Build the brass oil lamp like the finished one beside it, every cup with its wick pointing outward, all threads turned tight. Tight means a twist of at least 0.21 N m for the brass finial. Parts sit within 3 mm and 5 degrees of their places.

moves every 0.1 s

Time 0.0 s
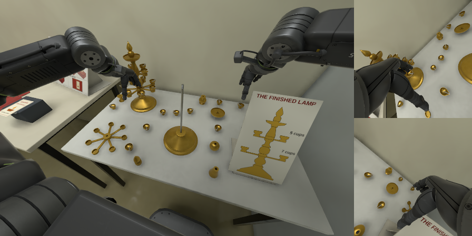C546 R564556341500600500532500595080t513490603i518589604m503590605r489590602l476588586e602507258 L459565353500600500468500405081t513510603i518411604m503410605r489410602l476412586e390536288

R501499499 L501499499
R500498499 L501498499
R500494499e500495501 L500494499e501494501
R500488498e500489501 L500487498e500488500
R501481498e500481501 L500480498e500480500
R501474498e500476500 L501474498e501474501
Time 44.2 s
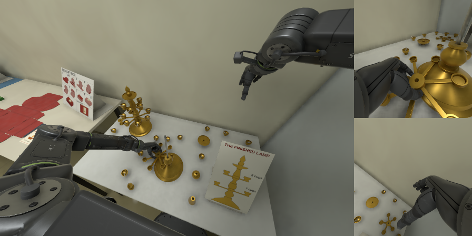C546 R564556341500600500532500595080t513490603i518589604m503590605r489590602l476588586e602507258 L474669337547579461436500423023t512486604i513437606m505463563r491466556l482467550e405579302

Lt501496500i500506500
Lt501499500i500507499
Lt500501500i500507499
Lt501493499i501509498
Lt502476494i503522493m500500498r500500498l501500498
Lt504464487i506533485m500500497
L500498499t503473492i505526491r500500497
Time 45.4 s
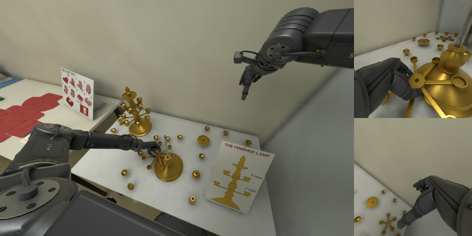C546 R563556341500600500532500595080t513490603i518589604m503590605r489590602l476588586e602507258 L474667337546581462436500423018t511483604i512441605m505463557r492466551l482467546e404577301

L495479504507500509500t505464486i507535483r500500498l500500498
L494475505508500510500t505463484i507537481m500500498r500499498
L493472506509500511500m500499498r500499498l500499498
L493472506508501511500t506463484i507536481r500499498
L493472505507500509500
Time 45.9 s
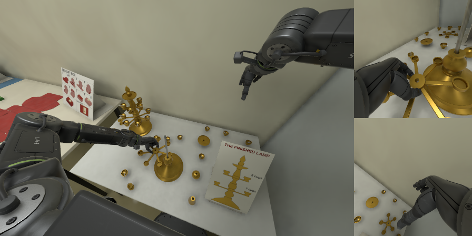C546 R564556341500600500532500595080t513490603i518589604m503590605r489590602l476588586e602507258 L471658340534590472436500423018t511482604i513441605m505463553r492465548l482466544e401565303

L494474505505500506500
L495479503
L497486502
hold
hold
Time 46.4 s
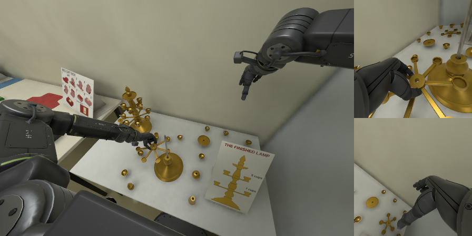C546 R564556341500600500532500595080t513490603i518589604m503590605r489590602l476588586e602507258 L469651341529593476436500423018t511482604i513441605m505462553r492465548l482466543e400557304

L500498499
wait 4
L500498498
hold
hold
hold
L505487509499507501500t507463484r500499499l500499499
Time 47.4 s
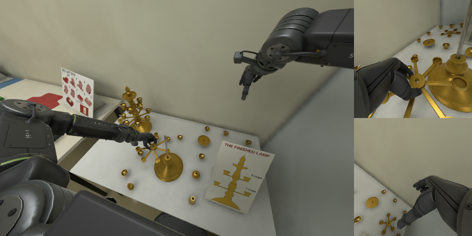C546 R564556341500600500532500595080t513490603i518589604m503590605r489590602l476588586e602507258 L468651341529593476436500423018t511482604i513441605m505462553r492465548l482466543e400556304

L509474520498513502500
L515459526497519503500e524473523
L519450525496522504500e523474520
L523443520496524505500e521476516
L524439514497525505500e518482513
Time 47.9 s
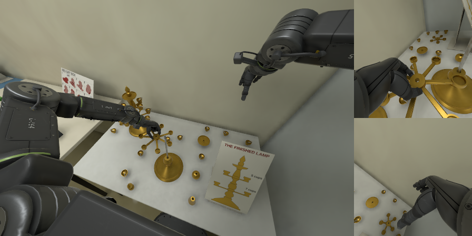C546 R563557341500600500532500595080t513490603i518589604m503590605r489590602l476588586e602507257 L475635350517592465417494444018t513483604i512442605m505462553r492464547l482465542e407548310

L527436508497525504500e515487510
L528433503498525503500e515489510
L529432498498524501500
L530431493499524500500
L530431487499523498500
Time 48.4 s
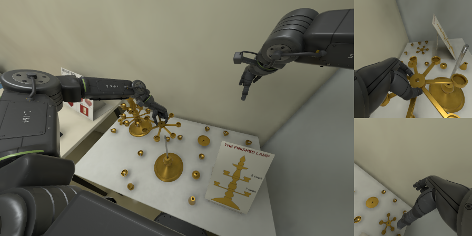C546 R563557341500600500532500595080t513490603i518589604m503590605r489590602l476588586e602507257 L485609350502592460404491475018t513483604i512442605m505462553r492464547l482465542e413541313

L529433479499523497500
L523438468498522495500
L516448459498521494500
L504471456498519494500
L494493460498516495500
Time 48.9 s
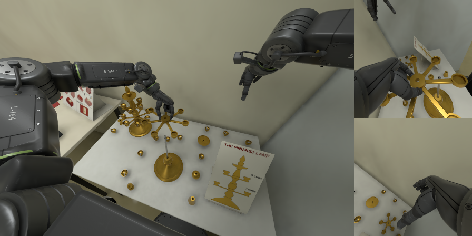C546 R563557341500600500532500595080t513490603i518589604m503590605r489590602l476588586e602507258 L491590338496591459400497503018t513483604i512442605m505462553r492464547l482465542e414535313

L492505472498511496500
L494505485
L498502493
hold
hold
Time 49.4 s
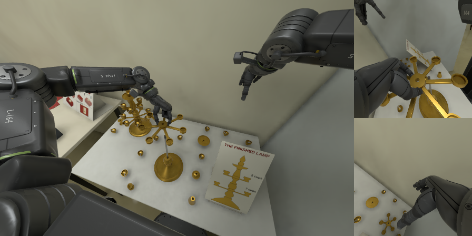C546 R563557341500600500532500595080t513490603i518589604m503590605r489590602l476588586e602507257 L490592332495591458401500510018t513483604i512442605m505462553r492464547l482465542e411537311

hold
hold
L503500487
L506503476
L507506471501501500500t503463484
L506507474
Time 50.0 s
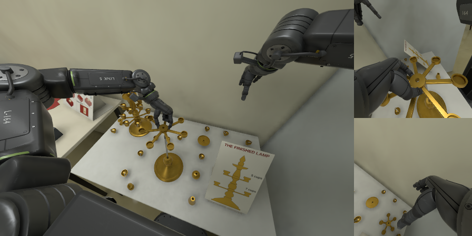C546 R563557341500600500532500595080t513490603i518589604m503590605r489590602l476588586e602507257 L491593327495591458401500511018t513483604i512442605m505462553r492464547l482465542e410537310

L504507483
L503506491
L501505496
L501504498
L500504498
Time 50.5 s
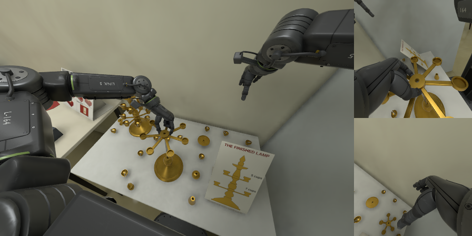C546 R563557341500600500532500595080t513490603i518589604m503590605r489590602l476588586e602507258 L492596323495591459401500511018t511483604i512442605m505462553r492464547l482465542e409538310

L500504498
hold
hold
hold
hold
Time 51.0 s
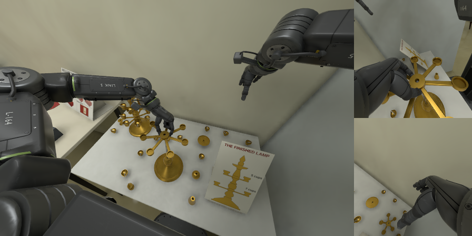C546 R563557341500600500532500595080t513490603i518589604m503590605r489590602l476588586e602507258 L492598323495591459401500511018t511483604i512442605m505462553r492464547l482465542e409538310

L501509499
L501521499e507505506
L501536499
L500547499t507463484
L500555499
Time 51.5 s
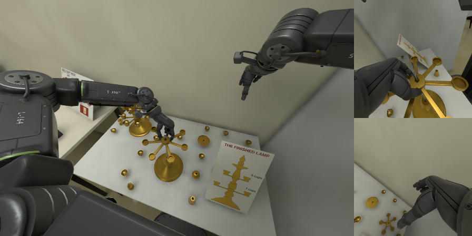C546 R563557341500600500532500595080t513490603i518589604m503590605r489590602l476588586e602507258 L492610323495591458401500511018t512483604i512442605m505462553r492464547l482465542e411541312

L500559498
L500561498
L500561498
L499559498
L500554498
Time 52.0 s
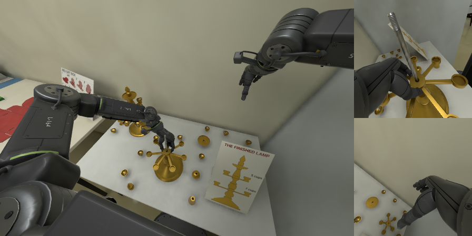C546 R563557341500600500532500595080t513490603i518589604m503590605r489590602l476588586e602507257 L492634323495591458401500511018t513483604i512442605m505462553r492464547l482465542e417553317

L500544498
L500534498
L500520498
hold
hold
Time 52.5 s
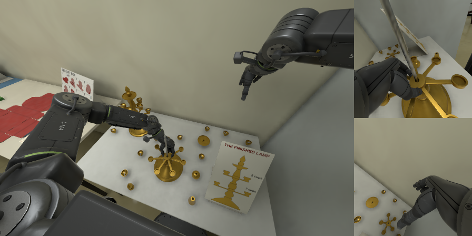C546 R563557341500600500532500595080t513490603i518589604m503590605r489590602l476588586e602507257 L492646323495591459401500511018t512483604i512442605m505462553r492464547l482465542e420561318

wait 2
L500499499t502480495i503520494
Lt500501500i500501500
Li500499500
Lt500501500i500499500
Lt500501500i500499500
Lt500502500i500498500
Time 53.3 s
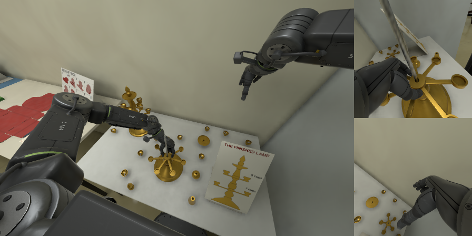C546 R563557341500600500532500595080t513490603i518589604m503590605r489590602l476588586e602507258 L492646323495591459401500511022t512486604i512439606m505462553r492464547l482465542e420561318

Lt501507500i501492500m500501503r500500502l500501503
Lt501513499i501485499m500500505r500501503
Lt501515499i501484499m500500505r500502506l501502505
Lt500507500i500492500m500500505r500501505l500501502
Lt500501500i500499500m500500504r500500503l500500501
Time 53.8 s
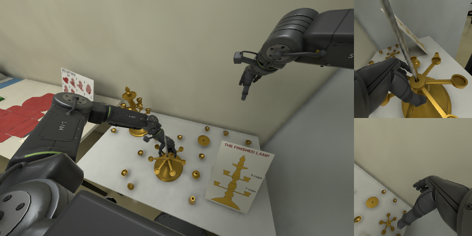C546 R563557341500600500532500595080t513490603i518589604m503590605r489590602l476588586e602507258 L492646323495591459401500511044t513500604i513422605m505463560r492466553l482467547e420561318

Lm500500503r500500502l500500501
Lt500498500m500500502r500500502
hold
Ll500500501
L500498500r500500501l500500501
L501495503l500500501
L501490508l501500502
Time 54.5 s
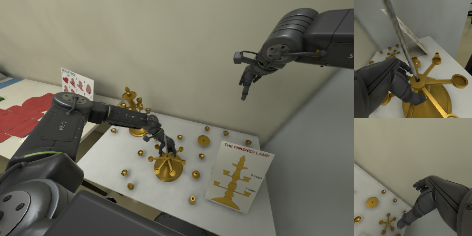C546 R563557341500600500532500595080t513490603i518589604m503590605r489590602l476588586e602507258 L492645324495591459401500511041t513497604i513424605m505463562r492466555l482467549e420561318

L500483513
L497474518501499500500
L490465520501496499500
L481456518502492498500
L472449513502488497500
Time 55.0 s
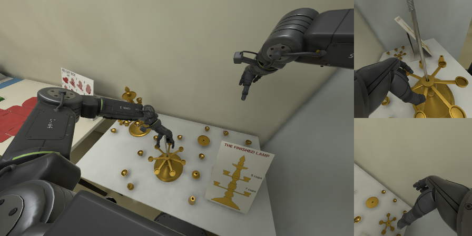C546 R563557341500600500532500595080t513490603i518589604m503590605r489590602l476588586e602507257 L488633331498592460400501506041t513497604i513424605m505463562r492466556l482467550e417555316

L467446508502486497500
L465444504502484497500
L464444502502483498500
L465444501502482500500
L466444501502481502500
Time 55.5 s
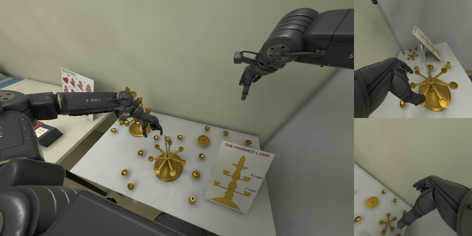C546 R564557341500600500532500595080t513490603i518589604m503590605r489590602l476588586e602507258 L475611334510593465402504483041t513497604i513424605m505463562r492466556l482467550e398548302

L469447501502482503500
L472452500501483504500
L479464500500487504500
L488478500
L495490499
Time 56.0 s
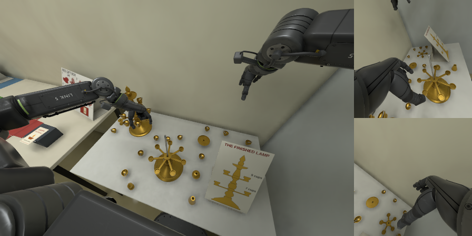C546 R564557341500600500532500595080t513490603i518589604m503590605r489590602l476588586e602508258 L466596335512594468407500464041t513497604i513424605m505463562r492466556l482467550e388548288

hold
hold
hold
hold
B500503494
B500508484
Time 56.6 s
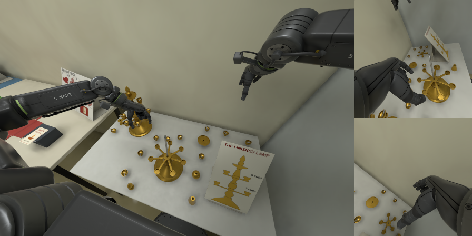C546 R563557341500600500532500595080t513490603i518589604m503590605r489590602l476588586e602507258 L465595335512594468407500464041t513497604i513424605m505463562r492466556l482467550e388548288

B499514472
B499520461
B499525451
B499530442
B500534434
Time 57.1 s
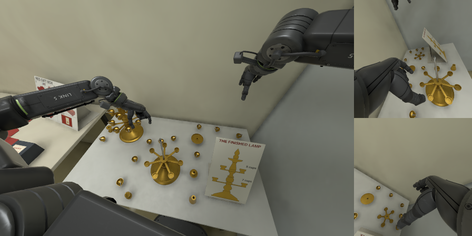C546 R563557341500600500532500595080t513490603i518589604m503590605r489590602l476588586e602507258 L465595335512594468407500464041t513497604i513424605m505463562r492466556l482467550e388548288

B500537428
B500538424
B500539421
B500540420
B500540421
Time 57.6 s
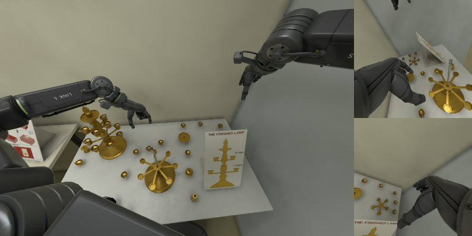C546 R564557341500600500532500595080t513490603i518589604m503590605r489590602l476588586e602508258 L465595335512594468407500464041t513497604i513424605m505463562r492466556l482467550e388548288

B500539424
B500536429
B500533435
B500529443
B499524452
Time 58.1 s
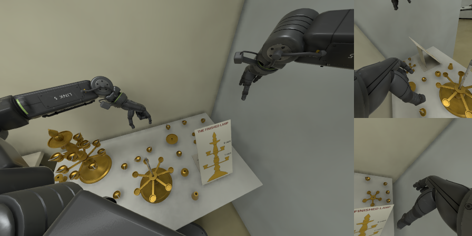C546 R564557341500600500532500595080t513490603i518589604m503590605r489590602l476588586e603508258 L466595335512594468407500464041t513497604i513424605m505463562r492466556l482467550e389548288

B499519462
B499514473
B500508485
hold
hold
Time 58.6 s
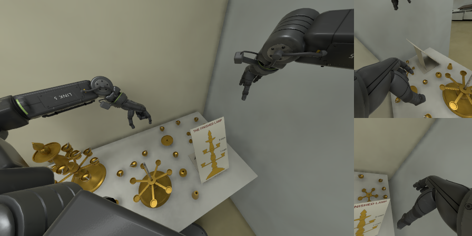C546 R564556341500600500532500595080t513490603i518589604m503590605r489590602l476588586e603508258 L466595335512594468407500464041t513497604i513424605m505463562r492466556l482467550e389548288

hold
hold
hold
hold
hold
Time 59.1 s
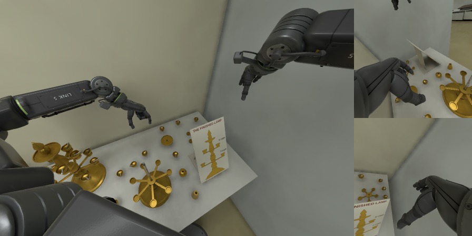C546 R564557341500600500532500595080t513490603i518589604m503590605r489590602l476588586e602507258 L465595335512594468407500464041t513497604i513424605m505463562r492466556l482467550e388548288

hold
hold
Li500499500
Lt500503501i501496501m499500509
Lt500507500i504492500m499493525
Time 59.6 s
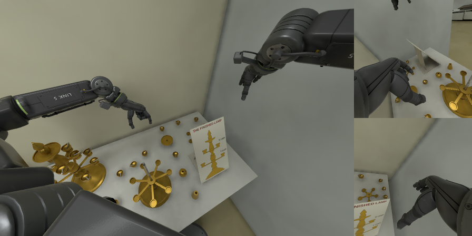C546 R564557341500600500532500595080t513490603i518589604m503590605r489590602l476588586e602507258 L465595335512594468407500464044t513499605i513421606m505464567r492466556l482467550e388548288

Lt500511499i505492500m499470539
Lt500510499i506492499m501451533
Lt500507499i504494499m501460517
Lm501476502
Lm500489500
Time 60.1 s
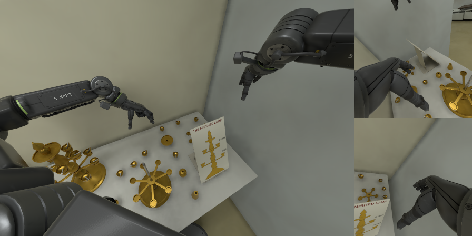C546 R564557341500600500532500595080t513490603i518589604m503590605r489590602l476588586e602507258 L465595335512594468407500464081t513510603i520411604m505416605r492466556l482467550e388548288

Lm500493500
L506503502499503500500t500496501i500507501m500505500
L517512510497508500500t500490501i500511501m500511500
L530524515496514500500t500492501i500512501m500511500
L540537515494519500500t500494500i500504500m500505500
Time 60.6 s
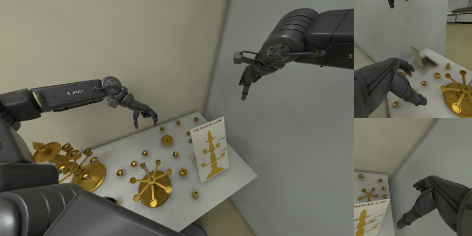C546 R564557341500600500532500595080t513490603i518589604m503590605r489590602l476588586e602508258 L471600338509593464404499474067t513502605i520423606m505422605r492466556l482467550e393546295

L546547508493522500500t500495500i500503500m500503500
L547554500493523500500t500497501i500500499
L547557492493523500500t500485500i499507500m500508499r500500498l500500499
L545559486493523500500t500496500i500501500m500502500r499500500l500500499
L544560482494521500500t501485499i500507500m500507499r500500498l500500499
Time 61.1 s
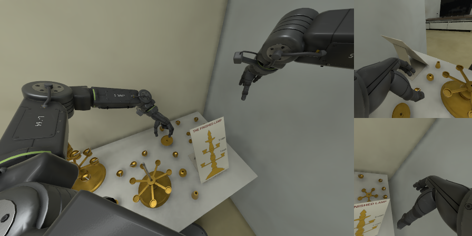C546 R563557341500600500532500595080t513490603i518589604m503590605r489590602l476588586e602507258 L488621337495588453400497506051t513491605i520427606m505427605r491466555l482467549e415550316

L543560479494519500500t500506499i500497500m500496500r500500501l500500501
L541560477495517500500i500497500
L539560475496515500500
L538560474496512500500
L538560473497509499500
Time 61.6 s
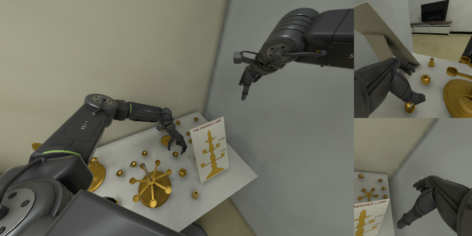C546 R563557341500600500532500595080t513490603i518589604m503590605r489590602l476588586e602507257 L504646328483584448404498528059t513496604i520425605m505424605r492466556l482467550e438566323

L536557475497507499500
L533552478498505499500
L526540484
L516525490
hold
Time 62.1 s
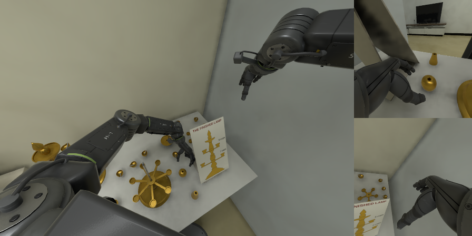C546 R563557341500600500532500595080t513490603i518589604m503590605r489590602l476588586e601507258 L514663321481582447406500533060t513497604i520425605m505424605r492466556l482467550e454582321

L502503498
hold
hold
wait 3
L499499500
hold
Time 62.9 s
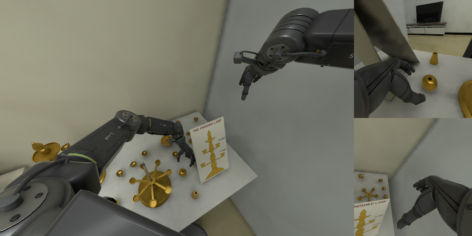C546 R563557341500600500532500595080t513490603i518589604m503590605r489590602l476588586e602507258 L515664321481583447406500533060t513497604i520425605m505424605r492466556l482467550e455582320

hold
hold
L498505490
L497511482
L495518475
L495521474
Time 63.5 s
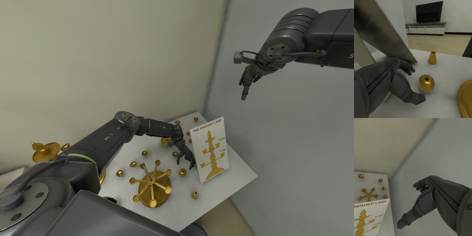C546 R563557341500600500532500595080t513490603i518589604m503590605r489590602l476588586e602507258 L514666317481583447406500533060t513497604i520425605m505424605r492466556l482467550e454583320

L495522477
L495519482
L497513488
hold
L499502497
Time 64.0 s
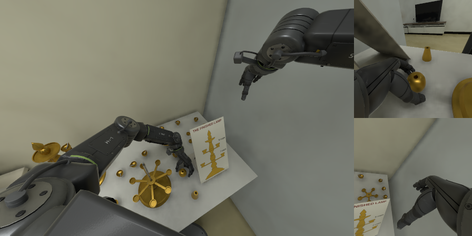C546 R563557341500600500532500595080t513490603i518589604m503590605r489590602l476588586e602507258 L512673311481583447406500533060t513497604i520425605m505424605r492466556l482467550e453587318

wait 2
Lt500495500i500502500m500503500
Lt500493500i500504500m500505500
Li500504500m500505500
Lt500494500i500504500m500505500
Lt500495500i500504500m500505500
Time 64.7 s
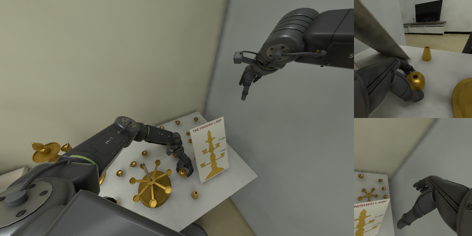C546 R563557341500600500532500595080t513490603i518589604m503590605r489590602l476588586e602507258 L512674311481583447406500533048t513490604i520429605m505429605r492466556l482467550e453587318

Lt500500501i500504500m500505500
Lt500501500i500505500m500505500
Li500505500m500505500
Li500505500m500505500
Li500505500m500505500
Li500505500m500499500
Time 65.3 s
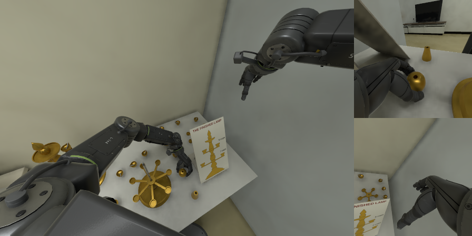C546 R563557341500600500532500595080t513490603i518589604m503590605r489590602l476588586e602507258 L512674311481583447406500533041t513491604i520437606m505438605r492466556l482467550e453587318

Lt500494500i500503499m500502499l500500499
Lt501484498i500506498m500506498r500500498l500500498
Lt501480497i499507498m500508498
L500498499t501482497i499508498r500500497l501500498
L500493499t502482497i499510498m500508498l501500498
L499486500t502482497r500500498
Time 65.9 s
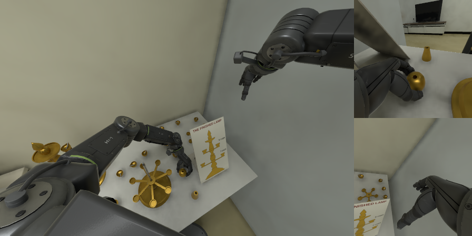C546 R563557341500600500532500595080t513490603i518589604m503590605r489590602l476588586e602507258 L512673311481583447406500533037t512488604i520438605m505439605r492466553l483467547e453587318

L494476506t503480496i499511498m500509497r500500498l500500498e491481509
L487466512500501499500t503478496i499512498m500510497r500500498l500500498
L479454520t504475495i498513498m500511497r500500498
L474446523500502498500r500500498l500500498
L471440521500502498500i498513497r500500498
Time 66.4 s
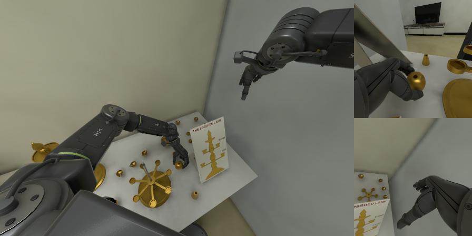C546 R563556341500600500532500595080t513490603i518589604m503590605r489590602l476588586e602507257 L506658317482584448406501534037t512487604i520438606m505439605r492466550l482467545e445576322

L471437516m500512496r500499498l500499498
L473434510499503499500
L476432503499504499500
L479431496499505499500
L481431490499505500500m500511496r499499499l500499499
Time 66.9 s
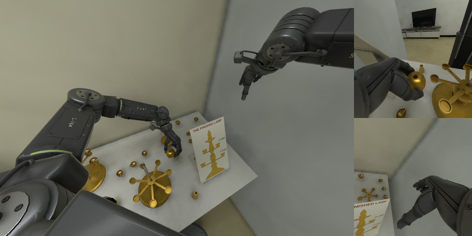C546 R563556341500600500532500595080t513490603i518589604m503590605r489590602l476588586e602507257 L496632320482584449407503538036t513488605i519438606m505439605r492465548l482466543e430560322

L482431485499506500500
L483432480499507501500
L484433475499508502500
L484435472499509502500
L482437468499509502500e479470485
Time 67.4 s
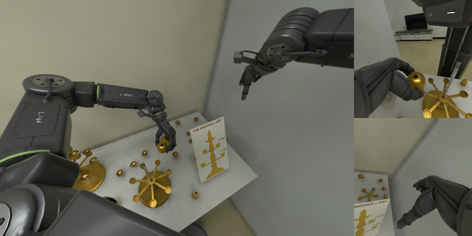C546 R563556341500600500532500595080t513490603i518589604m503590605r489590602l476588586e602507257 L489605312476584451412502547036t513488605i519438606m505439605r491465547l482465542e418546317

L480441466499510503500
L477452467499509503500
L477465470499508503500
L483479480
L491489489
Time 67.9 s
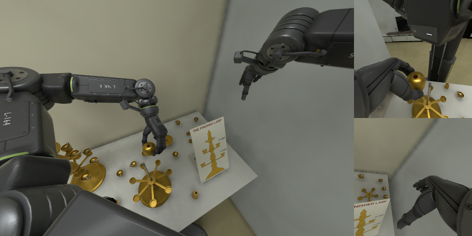C546 R564556341500600500532500595080t513490603i518589604m503590605r489590602l476588586e602507258 L480590301469583454417500556036t513488605i519438606m505439605r491465547l482465542e409538311

L497495495
hold
hold
hold
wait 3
L501499498
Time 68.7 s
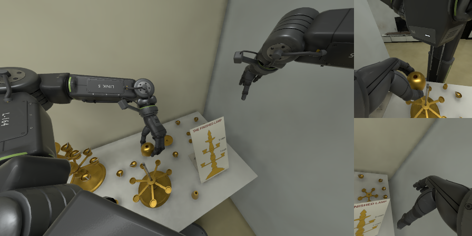C546 R563556341500600500532500595080t513490603i518589604m503590605r489590602l476588586e602507258 L480589301468583453417500556036t513488605i519438606m505439605r491465547l482465542e409538310

hold
hold
hold
hold
L494500489501500499500
L489503480502500498500
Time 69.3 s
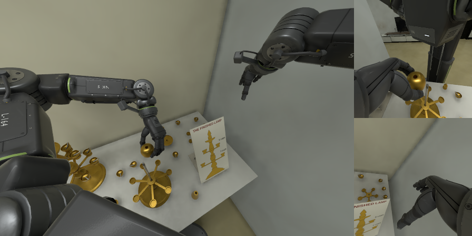C546 R563556341500600500532500595080t513490603i518589604m503590605r489590602l476588586e602507257 L479590299468583454417500556036t513488605i519438606m505439605r491465547l482465542e408539310

L486506476
L488509479502501498500
L492508487
L497507494
L500505498500500500500
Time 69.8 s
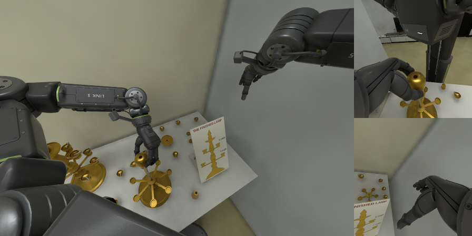C546 R564556341500600500532500595080t513490603i518589604m503590605r489590602l476588586e602507258 L475593293470584456418501557036t513488605i519438606m505439605r491465547l482465542e402541305

L501505499
L500504498
L500504498
Lt502475494i499513497r500499500
hold
